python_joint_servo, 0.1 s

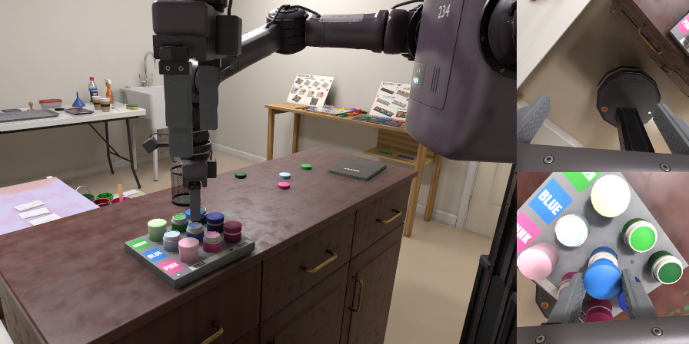R joints 92 18 -111 76 -70 6 134, 541 -92 90, 1 0 -100, 26 -97 0, 39. L joints -31 138 44 110 -75 37 146, 450 246 342, 0 0 -100, 0 -100 0, 110. Torso joints 846. Base. Camera 355 632 429, 7 -95 -32, -100 -8 3
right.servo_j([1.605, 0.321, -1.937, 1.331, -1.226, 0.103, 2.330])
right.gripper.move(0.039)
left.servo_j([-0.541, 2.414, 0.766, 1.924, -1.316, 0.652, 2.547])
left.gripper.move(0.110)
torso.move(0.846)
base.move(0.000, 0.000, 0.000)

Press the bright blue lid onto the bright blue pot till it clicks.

right.gripper.move(0.029)
